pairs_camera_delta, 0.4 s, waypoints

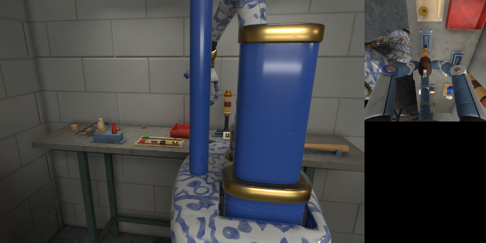R 107 -87 1067, -1 96 27, 64 -20 74, 27, tips 0 -22 146, 19 10 146, -18 10 146. Base. Camera 431, -1 -96 -28

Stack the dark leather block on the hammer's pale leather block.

position x=+1 y=+26 z=+7 rotation rx=+0.1 ry=+0.0 rz=+0.0 grip=-15 thumb thumb_x=+0 thumb_y=+10 thumb_z=-4 index index_x=-10 index_y=-8 index_z=-5 middle middle_x=+10 middle_y=-6 middle_z=-4
